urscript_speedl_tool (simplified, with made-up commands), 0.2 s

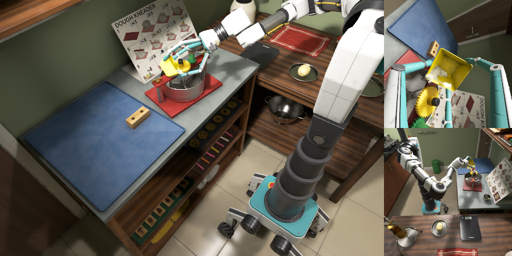R -105 630 829, -86 46 -23, -50 -61 62, 88, tips 0 -46 199, 45 28 199, -44 27 199. Base. Camera 1677, -4 78 63, 100 5 0

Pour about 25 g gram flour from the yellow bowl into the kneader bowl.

speedl(in_tool([0.002, 0.004, 0.039, 0.52, -0.57, 0.02]), a=5)
rq_move(149)
set_thumb([0.000, 0.000, 0.000])
set_index([0.000, 0.000, 0.000])
set_middle([0.000, 0.000, 0.000])
set_base([0.000, 0.000, 0.00])
